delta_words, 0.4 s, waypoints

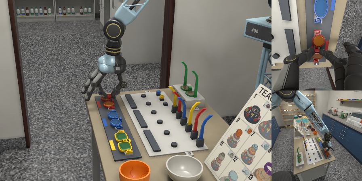R -95 582 1260, -8 100 -2, -97 -8 -24, 12, tips 0 -18 175, 30 95 176, 0 17 177, -30 105 172. Base. Camera 630, 1 41 91, 100 -3 0

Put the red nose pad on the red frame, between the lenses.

R right 1 down 11 near 1 close 12t500500500i500500500m500499500r500500500 B500500500
